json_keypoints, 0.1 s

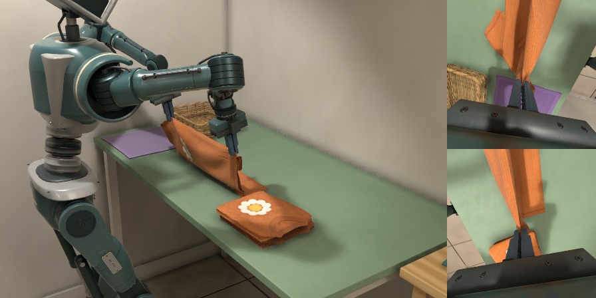R 437 -208 963, 20 0 -98, 98 2 20, 4. L 428 216 963, 21 0 -98, -98 -2 -21, 4. Base. Camera -414 -1523 1579, 49 79 -36, 85 -53 -1
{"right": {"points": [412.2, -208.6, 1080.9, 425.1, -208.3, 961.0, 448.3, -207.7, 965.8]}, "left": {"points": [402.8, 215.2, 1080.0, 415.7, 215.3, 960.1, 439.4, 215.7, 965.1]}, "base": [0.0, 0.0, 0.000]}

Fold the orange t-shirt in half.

{"right": {"points": [398.9, -210.0, 1065.4, 409.2, -209.1, 945.2, 433.7, -208.4, 949.9]}, "left": {"points": [389.5, 214.5, 1064.8, 402.2, 214.4, 945.1, 421.8, 214.8, 948.8]}, "base": [0.1, 0.0, 0.000]}
